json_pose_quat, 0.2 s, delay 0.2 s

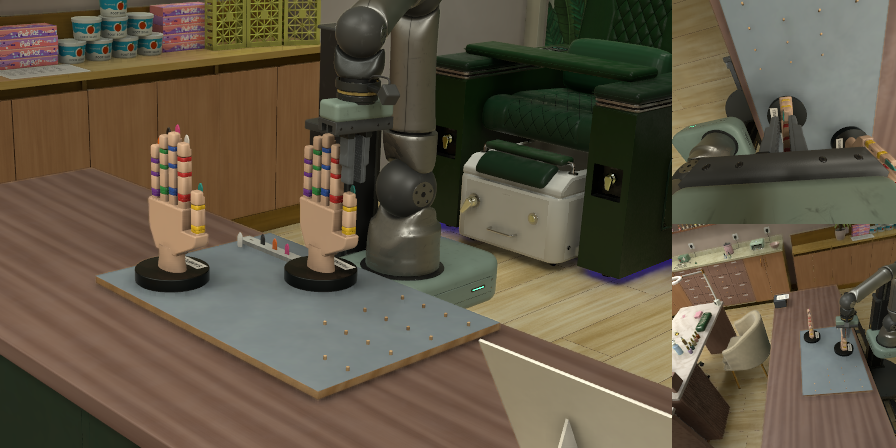R 236 -341 212, -1 -1 -100, -13 -99 1, 13. Base. Camera 1435 -1541 670, -68 66 -30, 69 72 3
{"arm": {"position": [0.236, -0.341, 0.212], "rotation": [0.007, 0.998, -0.067, -0.003], "gripper": 0.013}, "base": [0.000, 0.000, 0.000]}

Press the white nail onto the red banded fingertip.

{"arm": {"position": [0.236, -0.341, 0.218], "rotation": [0.007, 0.998, -0.065, -0.003]}}
